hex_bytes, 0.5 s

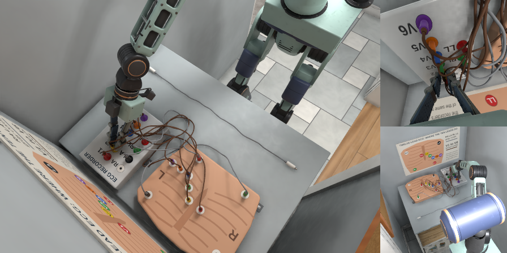R -270 751 272, -37 81 -45, 77 0 -63, 18. Base. Camera 828, -5 92 39, 100 5 0

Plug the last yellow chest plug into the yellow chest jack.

7F88056E0800800800DEF800800800
